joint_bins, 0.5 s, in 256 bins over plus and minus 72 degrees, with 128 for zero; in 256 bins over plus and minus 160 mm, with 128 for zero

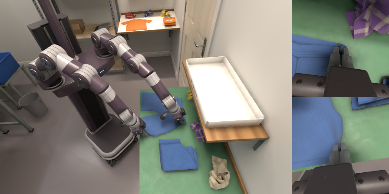R joints -20 57 47 46 44 12 -65, 544 19 778, 28 26 -92, 68 -73 1, 5. L joints -1 89 9 33 -32 34 69, 671 240 780, 32 29 -90, 69 -73 1, 8. Torso joints 764. Base. Camera 932 -309 1653, -50 47 -73, 74 67 -7

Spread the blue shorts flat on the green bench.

127 127 131 126 130 128 126 0 128 126 130 129 127 127 129 20 128 128 128 128
